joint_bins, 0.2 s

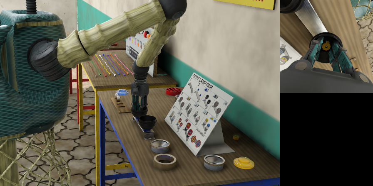R joints 122 24 39 126 -84 -45 -121, 557 -69 76, 0 1 -100, -46 89 1, 29. Torso joints 714. Base. Camera -313 -1633 751, 46 83 -31, 88 -48 3

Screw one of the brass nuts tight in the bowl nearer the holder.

127 130 129 128 127 127 109 41 128 128 128 128
